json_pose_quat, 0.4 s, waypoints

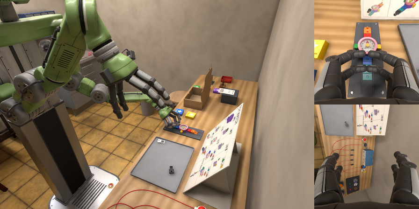R 691 -97 487, 42 11 -90, 90 8 43, 126, tips 18 -74 147, 18 74 147, -18 74 147, -18 -74 147. L 610 392 31, 75 -1 -66, -2 -100 -1, 3, tips 18 10 130, 18 -10 130, -18 -6 126, -18 7 126. Base. Camera 933 -438 748, -41 74 -53, 89 46 -5
{"right": {"position": [0.691, -0.097, 0.487], "rotation": [0.119, 0.654, 0.723, 0.186], "gripper": 0.126, "thumb": [0.018, -0.074, 0.147], "index": [0.018, 0.074, 0.147], "middle": [-0.018, 0.074, 0.147], "ring": [-0.018, -0.074, 0.147]}, "left": {"position": [0.610, 0.392, 0.031], "rotation": [0.001, -0.911, 0.010, -0.411], "gripper": 0.003, "thumb": [0.018, 0.010, 0.130], "index": [0.018, -0.010, 0.130], "middle": [-0.018, -0.006, 0.126], "ring": [-0.018, 0.007, 0.126]}, "base": [0.000, 0.000, 0.000]}

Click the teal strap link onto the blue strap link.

{"right": {"position": [0.694, -0.094, 0.485], "rotation": [0.119, 0.654, 0.724, 0.184]}, "left": {"position": [0.607, 0.389, 0.031], "rotation": [-0.004, -0.913, 0.010, -0.407], "gripper": 0.025, "thumb": [0.018, 0.021, 0.131], "index": [0.018, -0.021, 0.130], "middle": [-0.018, -0.033, 0.135], "ring": [-0.018, 0.032, 0.135]}}
